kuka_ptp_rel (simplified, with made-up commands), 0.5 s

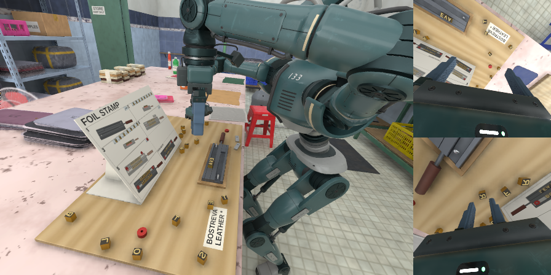R joints 96 34 -105 106 -89 78 -62, 431 -118 81, 0 -1 -100, 73 69 0, 32. L joints 131 48 -113 94 -63 97 -138, 454 265 308, 0 0 -100, 0 100 0, 110. Torso joints 304. Base. Camera 476 671 480, -10 -87 -48, -99 9 6

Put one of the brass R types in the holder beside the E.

R: PTP_REL {A1 -3.88, A2 -0.54, A3 -1.74, A4 -1.86, A5 -3.74, A6 -3.42, A7 -1.13}
